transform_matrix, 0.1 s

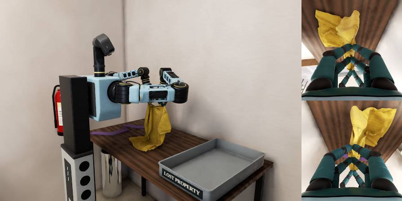R 468 -83 281, 11 26 -96, -99 0 -11, 0, tips 18 -7 132, 19 9 132, -19 5 131, -19 -5 131. L 467 36 280, 10 -25 -96, 99 0 11, 0, tips 18 9 131, 19 -7 132, -19 -8 131, -19 3 131. Base. Camera -483 -1104 562, 63 75 -18, 77 -64 0
right matrix: 0.033 -0.994 0.108 0.468 -0.966 -0.004 0.260 -0.083 -0.258 -0.113 -0.960 0.281; gripper: 0.000; thumb: 0.018 -0.007 0.132; index: 0.019 0.009 0.132; middle: -0.019 0.005 0.131; ring: -0.019 -0.005 0.131
left matrix: 0.032 0.994 0.102 0.467 0.967 -0.005 -0.253 0.036 -0.251 0.107 -0.962 0.280; gripper: 0.000; thumb: 0.018 0.009 0.131; index: 0.019 -0.007 0.132; middle: -0.019 -0.008 0.131; ring: -0.019 0.003 0.131
base: 0.000 0.000 0.000

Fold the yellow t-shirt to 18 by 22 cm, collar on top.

right matrix: 0.038 -0.986 0.160 0.507 -0.966 0.005 0.258 -0.084 -0.255 -0.165 -0.953 0.235; thumb: 0.018 0.011 0.122; index: 0.019 -0.019 0.116; middle: -0.019 -0.018 0.116; ring: -0.019 0.019 0.116
left matrix: 0.047 0.986 0.160 0.505 0.967 -0.004 -0.255 0.035 -0.251 0.167 -0.953 0.235; thumb: 0.018 -0.008 0.122; index: 0.019 0.019 0.116; middle: -0.019 0.015 0.118; ring: -0.019 -0.020 0.117
